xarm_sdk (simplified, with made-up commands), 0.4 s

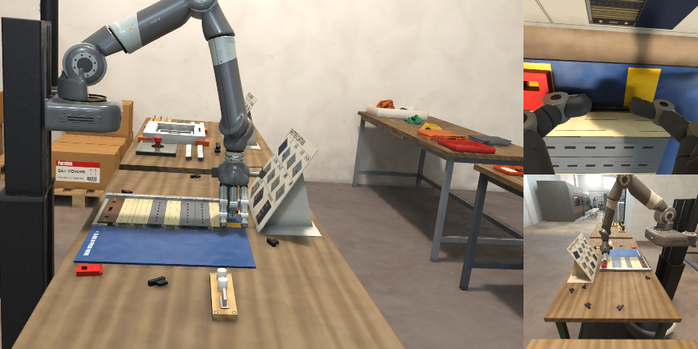R 502 -111 14, 0 -5 -100, -9 -100 5, 43, tips 0 -34 157, 30 124 157, 0 32 160, -30 125 157. Base. Camera 202 -1706 541, 23 95 -23, 97 -22 9
arm.set_servo_cartesian([501.7, -111.0, 14.4, 177.3, -0.1, -5.1])
arm.set_gripper_position(237)
arm.move_thumb(0.0, -34.3, 157.4)
arm.move_index(30.3, 124.3, 156.7)
arm.move_middle(0.0, 31.6, 159.8)
arm.move_ring(-30.3, 124.7, 156.7)
base.move(0.0, 0.0, 0.0)

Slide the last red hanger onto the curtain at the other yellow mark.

arm.set_servo_cartesian([479.9, -134.3, 56.0, 177.3, -0.2, -4.5])
arm.set_gripper_position(235)
arm.move_thumb(0.0, -34.2, 157.5)
arm.move_index(30.3, 124.0, 157.0)
arm.move_middle(0.0, 31.1, 159.7)
arm.move_ring(-30.3, 125.4, 156.5)
base.move(0.1, 0.0, 0.0)
